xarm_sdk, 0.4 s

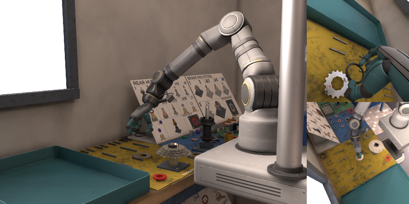R 464 80 888, -9 2 -100, 43 90 -2, 23, tips 13 15 91, 14 64 91, 6 38 52. Camera -255 859 1147, 64 -76 -13, -77 -64 -1
arm.set_servo_cartesian([464.0, 80.1, 887.8, -179.0, -5.0, 154.6])
arm.set_gripper_position(248)
arm.move_thumb(13.1, 15.2, 90.7)
arm.move_index(13.6, 64.4, 91.3)
arm.move_middle(5.5, 38.1, 52.5)

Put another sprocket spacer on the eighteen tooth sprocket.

arm.set_servo_cartesian([365.6, 80.3, 899.2, -178.9, -7.3, 174.7])
arm.set_gripper_position(88)
arm.move_thumb(14.1, 20.4, 89.1)
arm.move_index(14.1, 59.5, 89.4)
arm.move_middle(5.5, 38.1, 52.4)
